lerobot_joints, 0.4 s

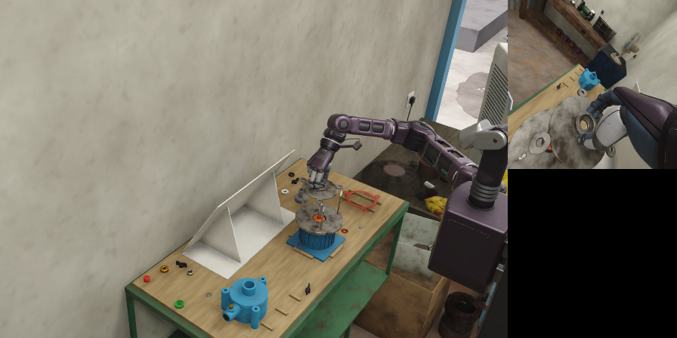R joints 93 35 -83 80 118 -71 -46, 530 -51 253, 0 2 -100, 1 100 2, 35, tips 12 14 104, 20 62 105, 6 61 105, -8 35 47, -18 35 43. Torso joints 739. Base. Camera -137 1255 1238, 49 -68 -54, -80 -60 5
{"j1.pos": 92.9, "j2.pos": 34.8, "j3.pos": -82.8, "j4.pos": 80.3, "j5.pos": 117.6, "j6.pos": -71.4, "j7.pos": -46.1, "grip.pos": 43, "thumb_x.pos": 12.4, "thumb_y.pos": 14.1, "thumb_z.pos": 104.3, "index_x.pos": 19.7, "index_y.pos": 61.7, "index_z.pos": 105.4, "middle_x.pos": 5.6, "middle_y.pos": 60.9, "middle_z.pos": 105.0, "ring_x.pos": -8.3, "ring_y.pos": 35.4, "ring_z.pos": 47.4, "little_x.pos": -18.2, "little_y.pos": 34.6, "little_z.pos": 42.8, "t1.pos": 739.4, "forward.pos": 0.0, "left.pos": 0.0, "turn_left.pos": 0.0}

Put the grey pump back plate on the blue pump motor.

{"j1.pos": 95.4, "j2.pos": 36.2, "j3.pos": -87.4, "j4.pos": 80.7, "j5.pos": 122.4, "j6.pos": -71.5, "j7.pos": -51.4, "grip.pos": 24, "thumb_x.pos": 13.4, "thumb_y.pos": 32.9, "thumb_z.pos": 100.3, "index_x.pos": 18.5, "index_y.pos": 51.6, "index_z.pos": 103.4, "middle_x.pos": 5.5, "middle_y.pos": 53.0, "middle_z.pos": 102.8, "ring_x.pos": -8.4, "ring_y.pos": 34.9, "ring_z.pos": 47.5, "little_x.pos": -17.6, "little_y.pos": 33.8, "little_z.pos": 43.5, "t1.pos": 738.2, "forward.pos": 0.0, "left.pos": 0.0, "turn_left.pos": 0.0}
